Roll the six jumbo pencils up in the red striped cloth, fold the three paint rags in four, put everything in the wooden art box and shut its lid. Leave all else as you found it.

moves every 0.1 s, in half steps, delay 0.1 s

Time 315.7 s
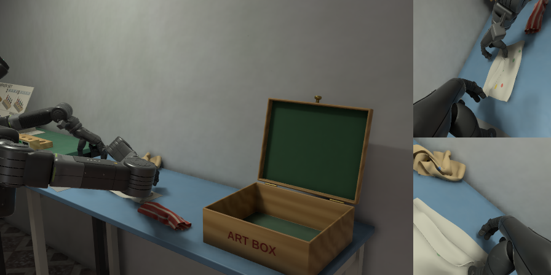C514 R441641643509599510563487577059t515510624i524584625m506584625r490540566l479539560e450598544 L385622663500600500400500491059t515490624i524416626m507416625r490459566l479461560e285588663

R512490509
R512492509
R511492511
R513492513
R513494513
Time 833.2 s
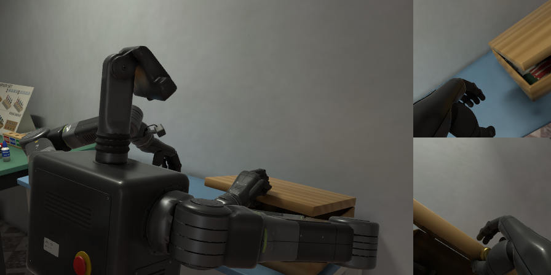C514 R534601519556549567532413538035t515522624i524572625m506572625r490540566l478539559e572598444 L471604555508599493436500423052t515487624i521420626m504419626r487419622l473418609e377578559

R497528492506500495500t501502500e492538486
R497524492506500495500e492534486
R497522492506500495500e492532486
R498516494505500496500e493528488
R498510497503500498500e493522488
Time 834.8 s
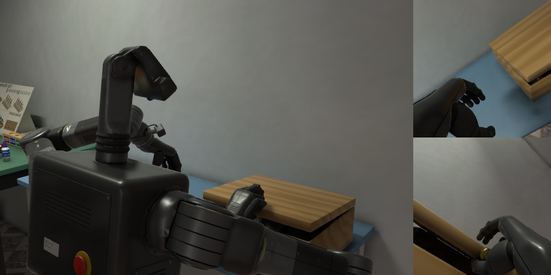C514 R532609516559539571525408530036t515522625i524572625m506572625r490540566l478539559e568613438 L471604555508599493436500423052t515487624i521420626m504419626r487419622l473418609e377578559

R491498489e490520490
R493498488e490520490
R494498489e491520489
R495498491t500503500e493518491
R495498491e490518490
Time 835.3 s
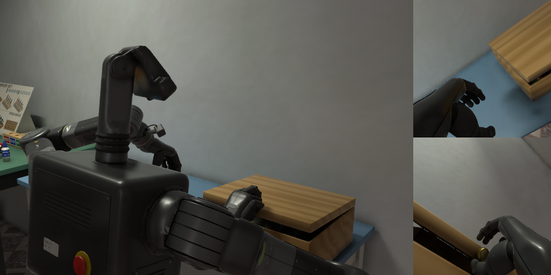C514 R530609514559539571525408530036t515521624i524572625m506572625r490540566l478539559e565619435 L471604555508599493436500423052t515487624i521420626m504419626r487419622l473418609e377578559

R495498491e490518490
R494500492e489518489
R495502494e489518489
R498504494e490518487
R499506496e490518487
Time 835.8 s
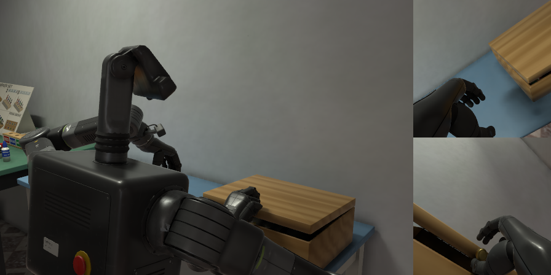C514 R529610513559539571525408530035t515522624i524572625m506572625r490540566l478539559e563623433 L471604555508599493436500423052t515487624i521420626m504419626r487419622l473418609e377578559

R499506496e490518487
R499504496e489518486
R499508496e489518486
R500508497t499502500e489516486
R500508497e490512487
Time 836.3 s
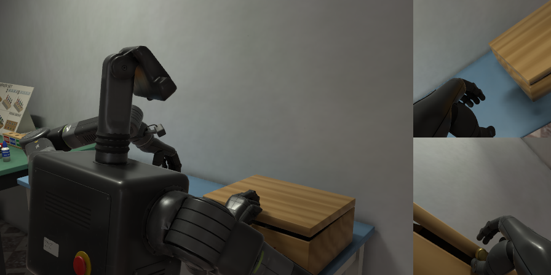C514 R528612513559539571525408530035t515522624i524572625m506572625r490540566l478539559e561627429 L471604555508599493436500423052t515487624i521420626m504419626r487419622l473418609e377578559

R500506497
R500506497
R500506497
R500504497t500501500
R500504497
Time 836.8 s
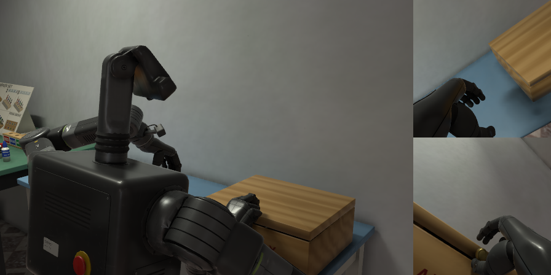C514 R528614513559539571525408530035t514522624i524572625m506572625r490540566l478539559e559629427 L471604555508599493436500423052t515487624i521420626m504419626r487419622l473418609e377578559

R500504497
R500504497
R500502497t501502500
R500504497
R499504498t501500500
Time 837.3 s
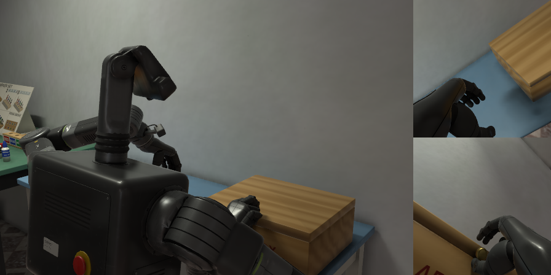C514 R529615512559539571525408530034t515523624i524572625m506572625r490540566l478539559e559630426 L471604555508599493436500423052t515487624i521420626m504419626r487419622l473418609e377578559

R499504498t500499500
R499502498
R500504497
R502504499
R502504499
